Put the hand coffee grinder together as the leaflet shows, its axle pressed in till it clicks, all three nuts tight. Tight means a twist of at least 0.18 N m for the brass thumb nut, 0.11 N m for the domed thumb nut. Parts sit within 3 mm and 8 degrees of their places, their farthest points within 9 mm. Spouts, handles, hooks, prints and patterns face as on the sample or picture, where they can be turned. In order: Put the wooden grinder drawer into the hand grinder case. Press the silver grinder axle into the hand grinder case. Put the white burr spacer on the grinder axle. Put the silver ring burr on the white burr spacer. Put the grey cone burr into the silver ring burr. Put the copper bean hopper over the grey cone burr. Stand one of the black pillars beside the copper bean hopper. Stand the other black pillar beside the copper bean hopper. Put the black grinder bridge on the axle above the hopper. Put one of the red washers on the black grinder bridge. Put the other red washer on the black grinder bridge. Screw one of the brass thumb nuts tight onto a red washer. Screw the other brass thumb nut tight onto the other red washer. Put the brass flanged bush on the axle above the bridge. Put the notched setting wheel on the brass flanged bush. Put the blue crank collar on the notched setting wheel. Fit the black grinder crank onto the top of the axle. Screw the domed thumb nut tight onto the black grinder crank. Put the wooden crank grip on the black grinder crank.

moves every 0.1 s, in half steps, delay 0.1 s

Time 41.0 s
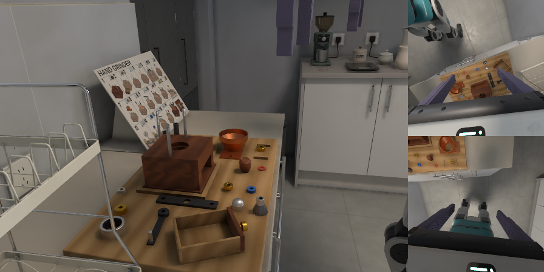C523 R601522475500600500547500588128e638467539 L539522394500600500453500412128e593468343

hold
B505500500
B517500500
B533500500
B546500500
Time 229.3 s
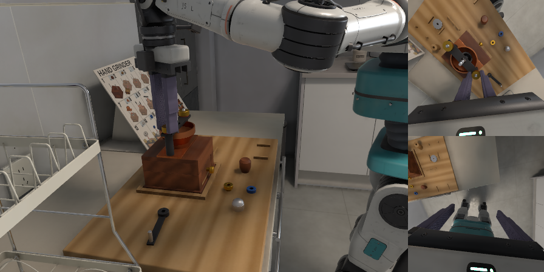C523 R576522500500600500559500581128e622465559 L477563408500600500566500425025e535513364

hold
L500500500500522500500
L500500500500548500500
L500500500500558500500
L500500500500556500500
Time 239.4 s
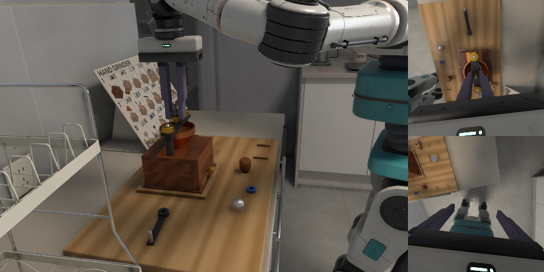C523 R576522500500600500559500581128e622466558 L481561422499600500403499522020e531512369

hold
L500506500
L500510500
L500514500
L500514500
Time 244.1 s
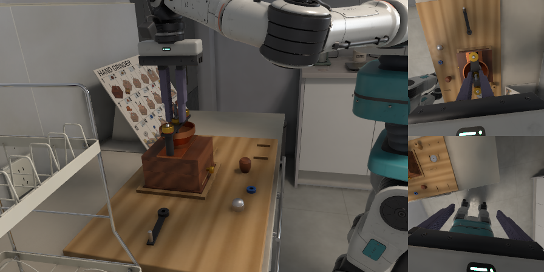C523 R576522500500600500559500581128e622466558 L481562422499600500403499523020e531513368

hold
L501504502
L502504499
L505504497
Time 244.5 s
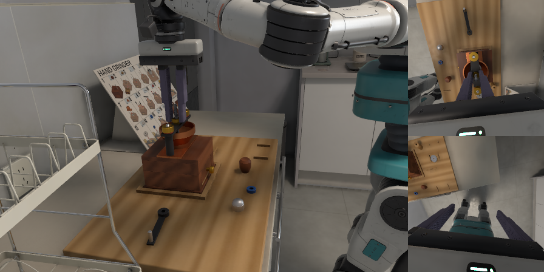C523 R576522500500600500559500581128e622466558 L481562422499600500402499522020e531513368

hold
L502504496
L497504499
L494504499
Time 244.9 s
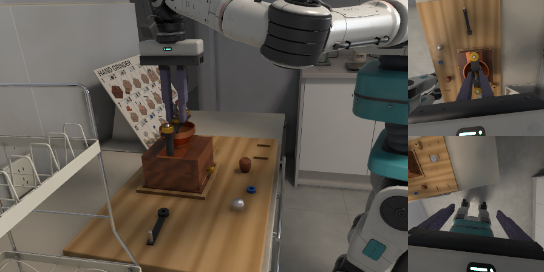C523 R576522500500600500559500581128e622466558 L481562422499600500403499522020e532513368

L493504500
hold
L499508498
L501512497
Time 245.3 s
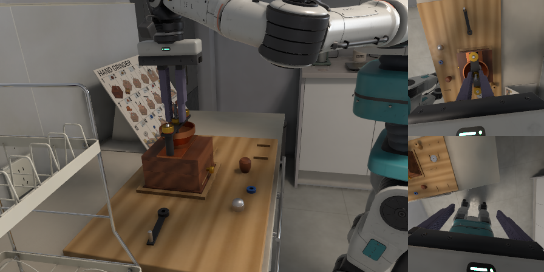C523 R576522500500600500559500581128e622466558 L481562422500600500403500522020e531513369

hold
hold
L501504497
L501492497
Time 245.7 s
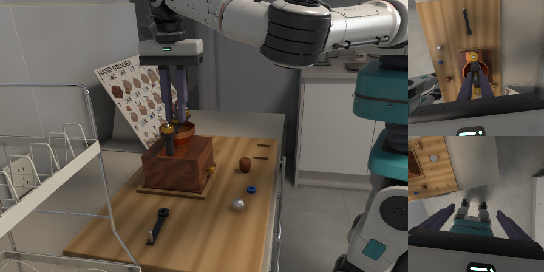C523 R576522500500600500559500581128e622466558 L481562422499600500403499522020e531513368

L501474497
L499458498499500498500
L499452498
L500452500
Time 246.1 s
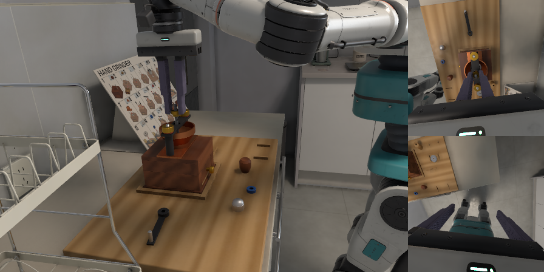C523 R576522500500600500559500581128e622466558 L481556422500600500403500522020e531512369

L500456500e495484510
L502464503e493482511
L504476510500500500500
L503490512
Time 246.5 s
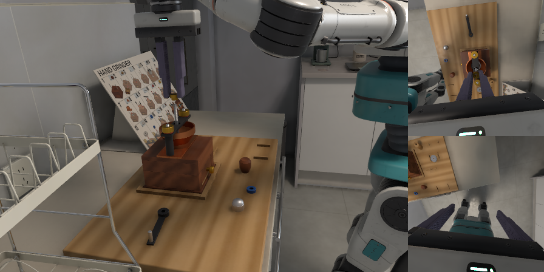C523 R576522500500600500559500581128e622466558 L481547422500600500403500522020e529509372

L501496509
L500500504
hold
hold
L500500500
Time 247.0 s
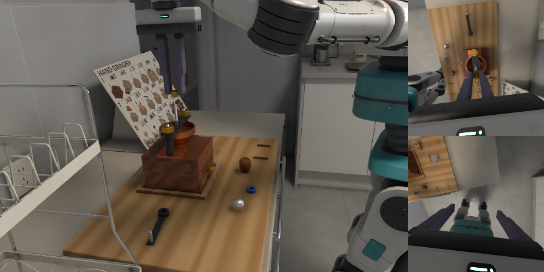C523 R576522500500600500559500581128e622466558 L482547424500600500403500522020e528509373

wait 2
L500502496
L497504492
L496504490
L497504492
L500508496
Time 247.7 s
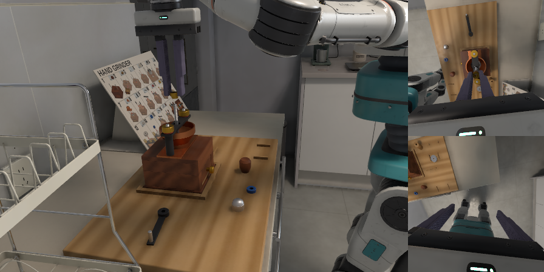C523 R576522500500600500559500581128e622466558 L481547422500600500403500522020e529509372

L501512497
L501514497
L500514500
L500520500
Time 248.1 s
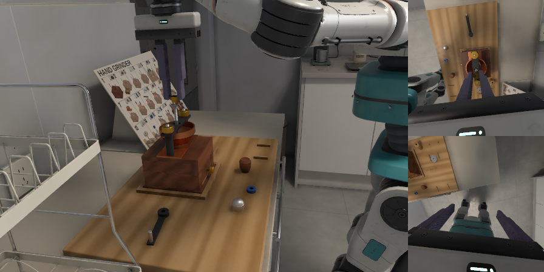C523 R576522500500600500559500581128e622466558 L481550422500600500403500522020e529510371

L500528500
L500536500
L500540500
L500532500
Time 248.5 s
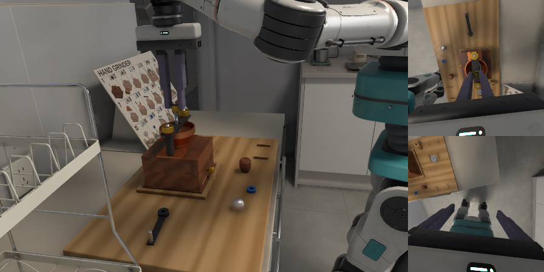C523 R576522500500600500559500581128e622466558 L481556422500600500403501522020e530511370

L500522500
L500510500
hold
hold
